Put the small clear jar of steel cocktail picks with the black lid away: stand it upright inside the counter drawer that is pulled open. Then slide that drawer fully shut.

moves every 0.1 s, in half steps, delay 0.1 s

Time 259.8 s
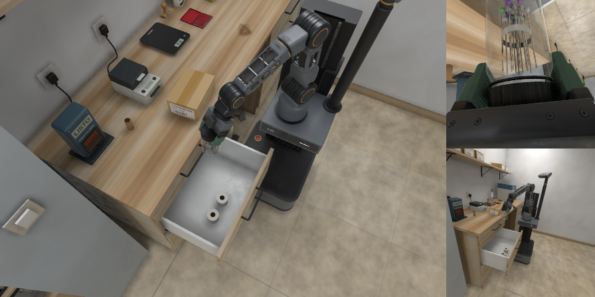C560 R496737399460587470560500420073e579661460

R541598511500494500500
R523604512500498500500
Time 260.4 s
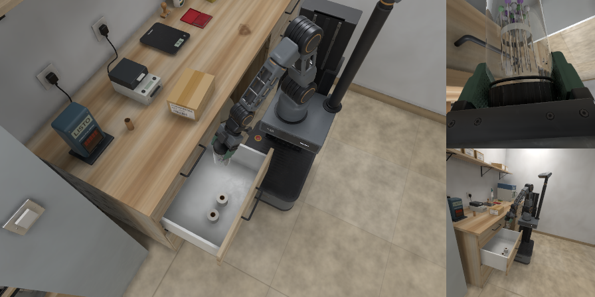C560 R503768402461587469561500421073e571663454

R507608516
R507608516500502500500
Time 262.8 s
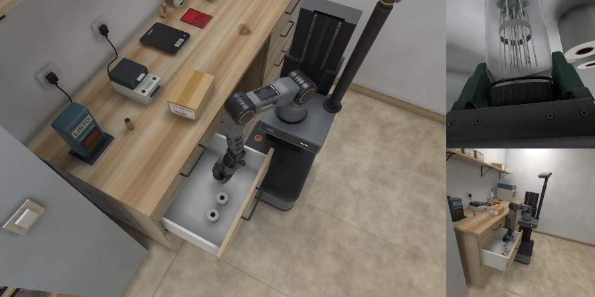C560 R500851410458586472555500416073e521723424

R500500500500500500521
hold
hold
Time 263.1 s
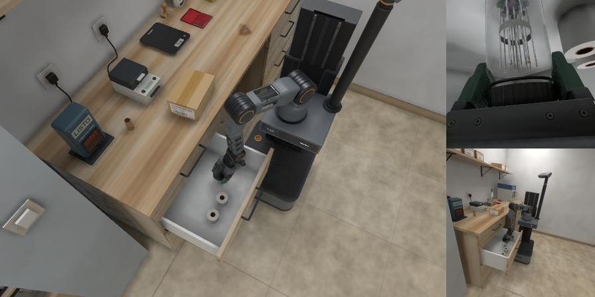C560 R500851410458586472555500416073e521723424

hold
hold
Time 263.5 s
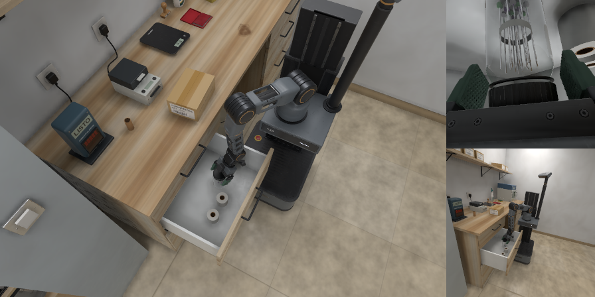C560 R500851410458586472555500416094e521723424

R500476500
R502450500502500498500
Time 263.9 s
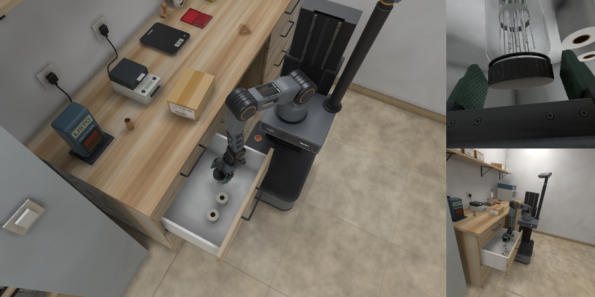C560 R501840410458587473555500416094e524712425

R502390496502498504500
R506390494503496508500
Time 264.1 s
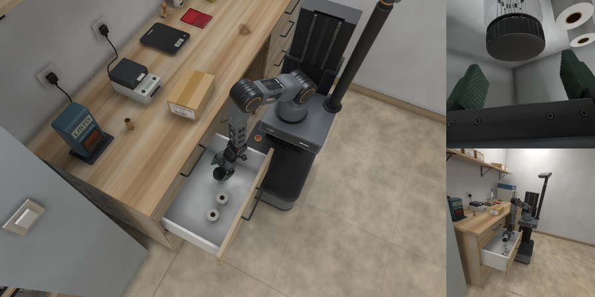C560 R501829410457586473555501417094e528701427

R513390485507494516500
R524400474509490521494
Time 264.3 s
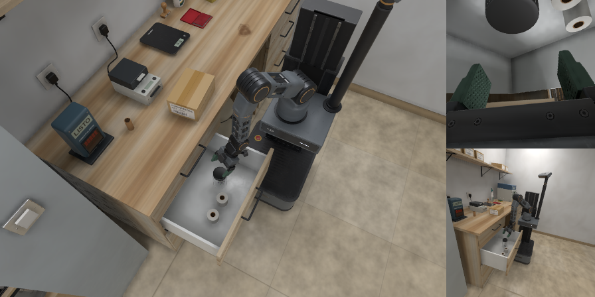C560 R502817409453584474557506418088e536691429

R539412456513486521500
R554428441515480521494
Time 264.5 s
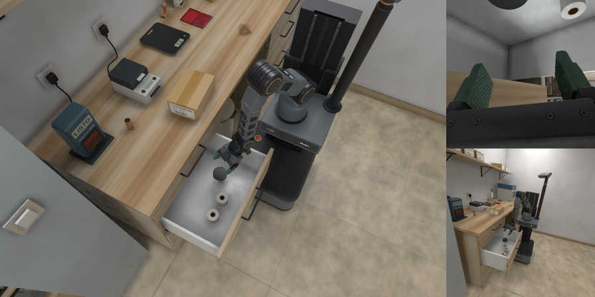C560 R506807405448582475560514421082e545683429

R565452426517476519500
R571474421519476515494
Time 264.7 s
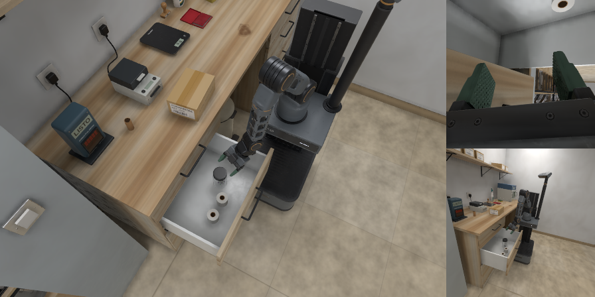C560 R511802399445580475564521426076e550681427

R574490419521476511500
R576500419521478509494
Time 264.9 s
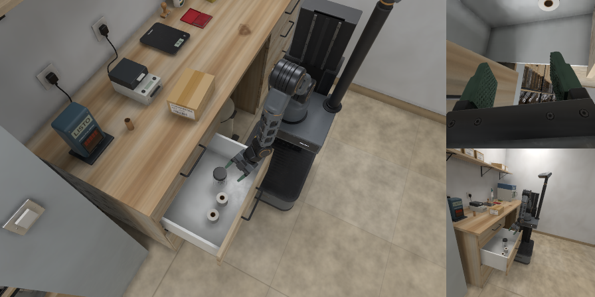C560 R521800388443578476570532436070e561679421

R576506419518480507500
R576508419516482503494
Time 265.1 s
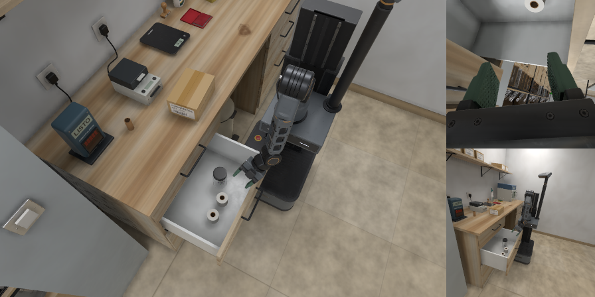C560 R529800379442578477574538444064e567681416

R575514421516484501500
R569528426514488499494
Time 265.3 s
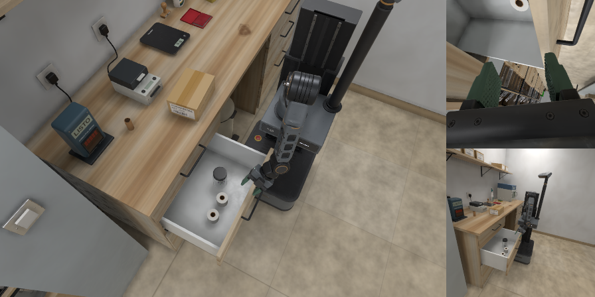C560 R535801373443579478576541450058e570682414

R552550447514492497500
R532560466514496497494
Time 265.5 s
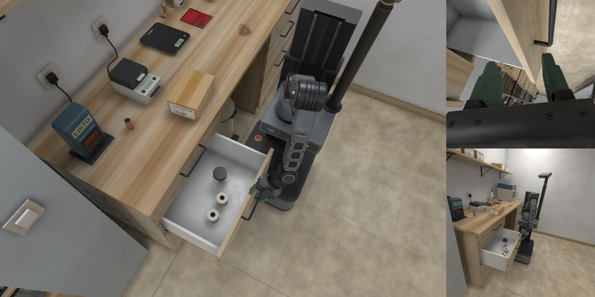C560 R543805365444580480578543455052e575685409

R515556483512500497500
R506540494508502497494
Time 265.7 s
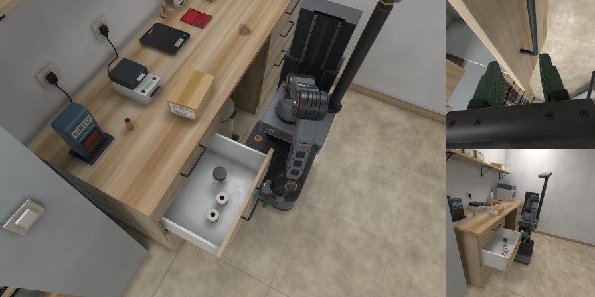C560 R545812362445582484579545458046e577691404

R502520500504500498500
R500504502500500500494
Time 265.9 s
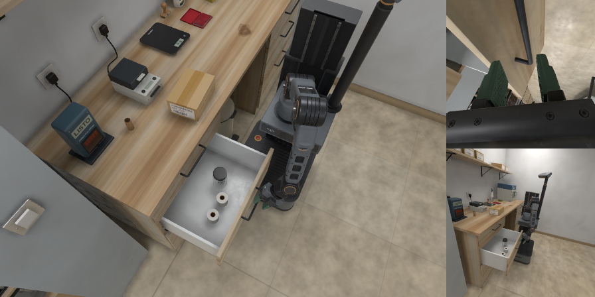C560 R546815362446583486579545459039e577696400

R498500502500500500500
R498500500500500500494
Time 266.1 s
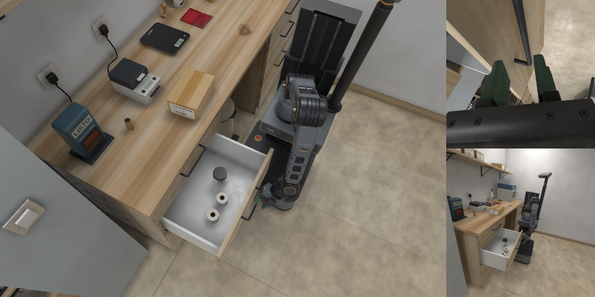C560 R546815362445583486579545459033e577696401

R500500500
R500504502
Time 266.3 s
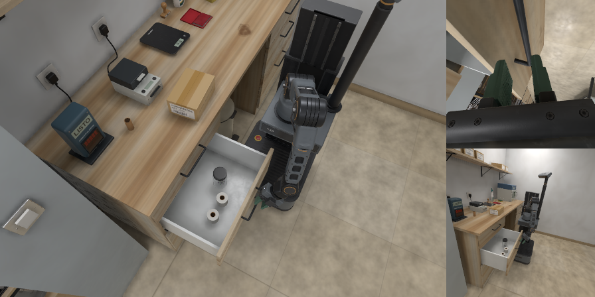C560 R546815362445583486579545459027e577696400

R498520504
R494534504
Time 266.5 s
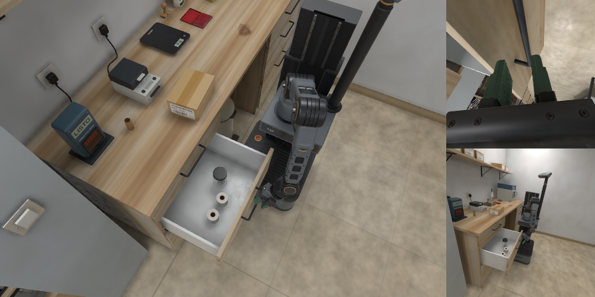C560 R546816362445583486579545459027e577696400

R490542501
R488540501
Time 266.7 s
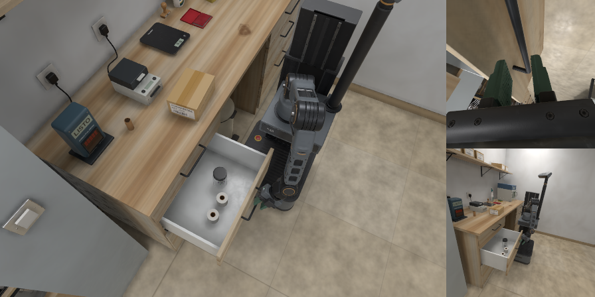C560 R545820363445583487579546459027e576699399

R484534499
R484526497500500500472
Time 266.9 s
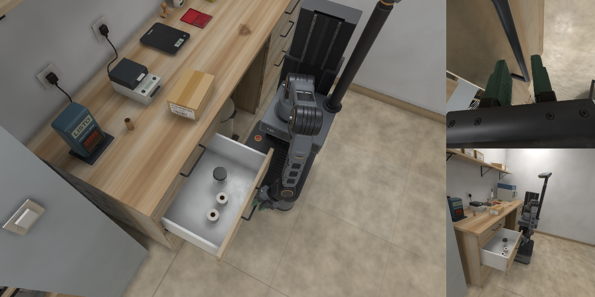C560 R543826363445583487579546459027e574704396

R488520497
R494512500
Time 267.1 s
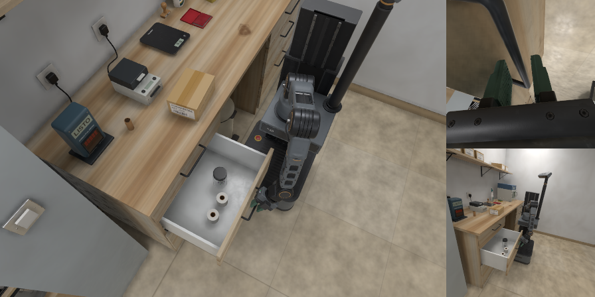C560 R542827362445583487579546459027e574705395

R496504500
hold
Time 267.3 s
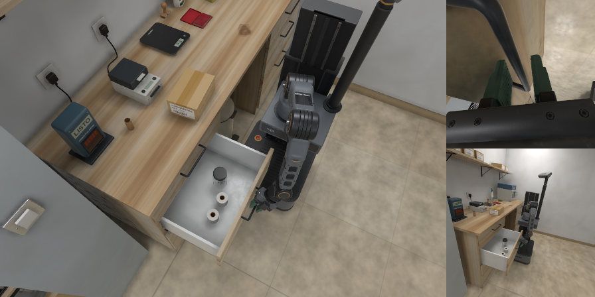C560 R541828362445583487579546459025e573707395

hold
hold
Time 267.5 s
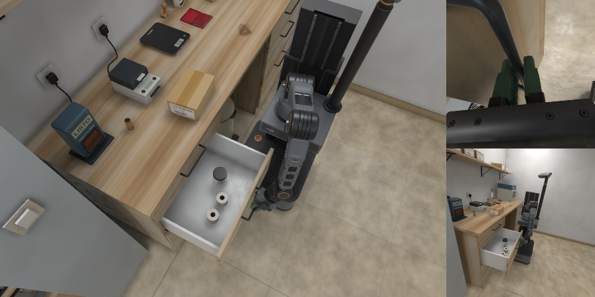C560 R541829362446583486579546460010e573707395

hold
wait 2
R483498509
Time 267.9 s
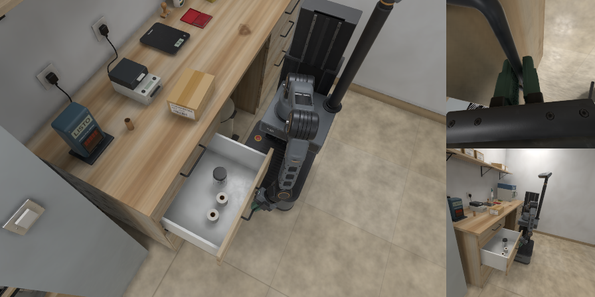C560 R541829362446583486580546460010e573707395

R465498518
R440498530
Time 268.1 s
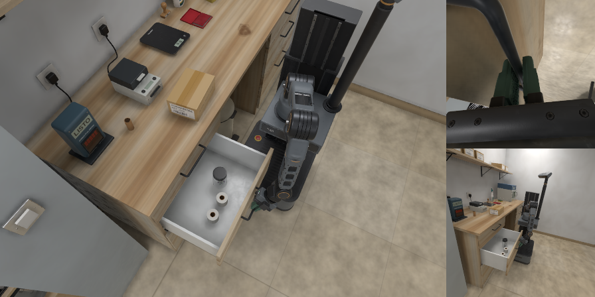C560 R539829363446583486580545460010e570706396

R423498539
R411498546
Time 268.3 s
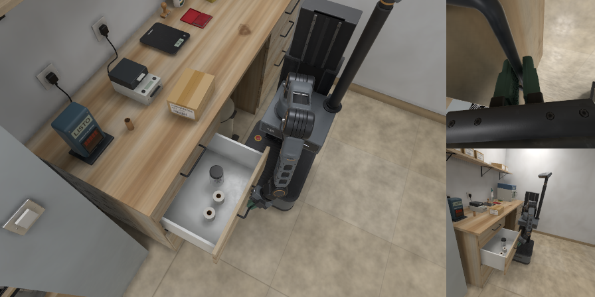C560 R535829366446583486580545460010e568706396

R404498550
R402498552
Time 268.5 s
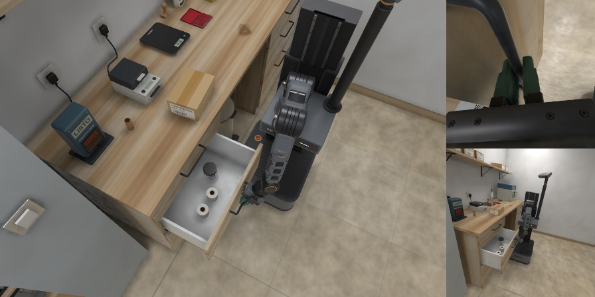C560 R526829370446583486580545460010e561706399

R402498552
R404498550
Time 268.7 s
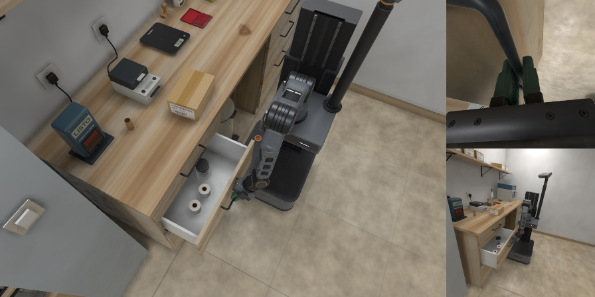C560 R513829377446583485580545460010e549705405

R406498550
R409498548
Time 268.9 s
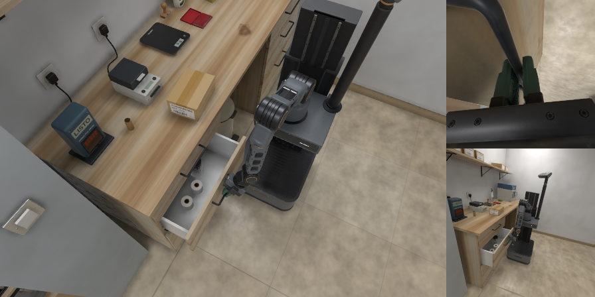C560 R503829382446583485580545460010e542706409

R413498546
R427498539
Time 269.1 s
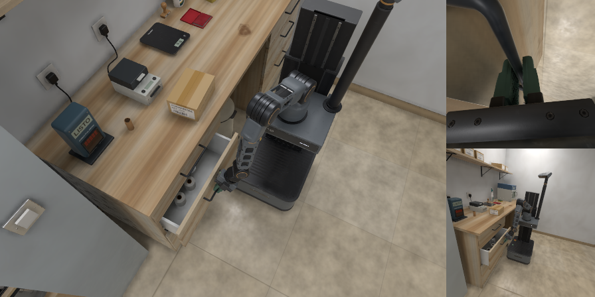C560 R496829386446583485580545460010e539706412

R442498532
R460498523
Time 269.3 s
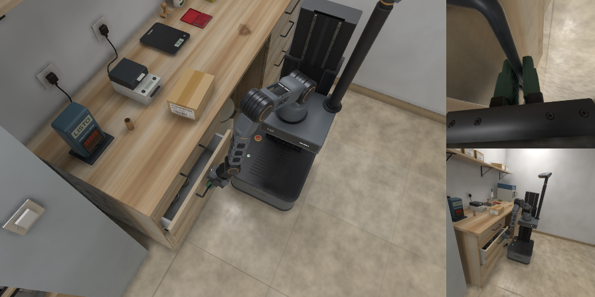C560 R487829390446583485580545460010e534707416

R473498516
R483498511
